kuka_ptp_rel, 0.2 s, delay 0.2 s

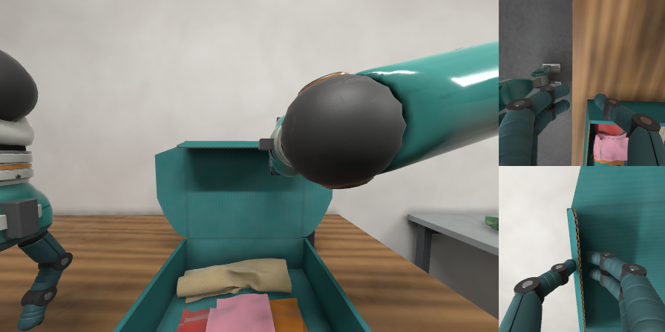R joints 93 44 -89 124 -4 -100 -74, 549 -61 1115, 100 -1 -1, -1 1 -100, 11, tips 0 -15 145, 12 13 146, -12 14 146. L joints 69 75 -61 130 -93 87 70, 342 236 930, -1 0 -100, 100 0 -1, 33, tips 0 26 145, 12 -24 147, -12 -24 146. Torso joints 481. Base. Head 0 4. Camera 199 0 1103, 100 0 -7, 0 -100 0

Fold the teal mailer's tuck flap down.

R: PTP_REL {A1 -0.53, A2 -0.31, A3 -0.42, A4 -0.90, A5 -0.69, A6 0.56, A7 0.36}
R: GRIP(0.3)
L: GRIP(32.4)
